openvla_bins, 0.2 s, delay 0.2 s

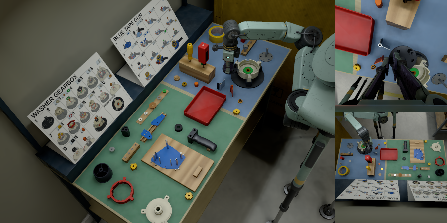R 305 -214 1638, 9 59 80, 33 -78 54, 9. Base. Camera 1343, -10 -59 -80

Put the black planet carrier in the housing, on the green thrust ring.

157 121 136 129 139 141 0 128 128 128
